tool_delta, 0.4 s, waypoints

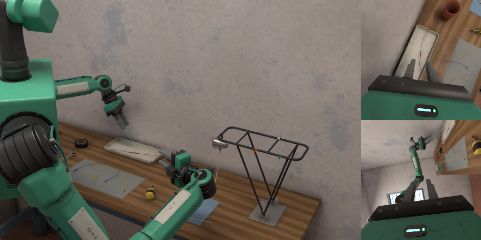R -39 778 1382, -62 0 78, 0 100 0, 30. L -225 898 1876, 45 88 -13, -26 -1 -97, 30. Camera 1796, 1 42 91, 100 -3 0

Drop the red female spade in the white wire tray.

done
